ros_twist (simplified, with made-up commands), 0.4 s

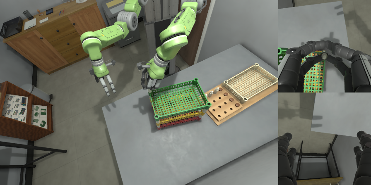R 468 -455 232, 25 -16 -96, 85 51 13, 126, tips 18 -74 147, 18 74 147, -18 74 147, -18 -74 147. L 565 -219 293, 4 -49 -87, -100 -10 0, 0, tips 18 6 141, 18 -4 140, -18 -12 145, -18 11 145. Base. Camera 903 -206 807, -51 -9 -86, 13 97 -18

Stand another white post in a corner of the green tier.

right_twist: {linear: {x: 0.000, y: 0.000, z: 0.000}, angular: {x: 0.00, y: 0.00, z: 0.00}}
right_gripper: {position: 0.126}
right_thumb: {thumb_x: 0.000, thumb_y: 0.000, thumb_z: 0.000}
right_index: {index_x: 0.000, index_y: 0.000, index_z: 0.000}
right_middle: {middle_x: 0.000, middle_y: 0.000, middle_z: 0.000}
right_ring: {ring_x: 0.000, ring_y: 0.000, ring_z: 0.000}
left_twist: {linear: {x: -0.001, y: 0.000, z: 0.003}, angular: {x: 0.00, y: 0.00, z: 0.00}}
left_gripper: {position: 0.017}
left_thumb: {thumb_x: 0.000, thumb_y: 0.050, thumb_z: 0.020}
left_index: {index_x: 0.000, index_y: -0.064, index_z: 0.029}
left_middle: {middle_x: 0.000, middle_y: -0.065, middle_z: 0.033}
left_ring: {ring_x: 0.000, ring_y: 0.068, ring_z: 0.033}
cmd_vel: {linear: {x: 0.000, y: 0.000}, angular: {z: 0.000}}
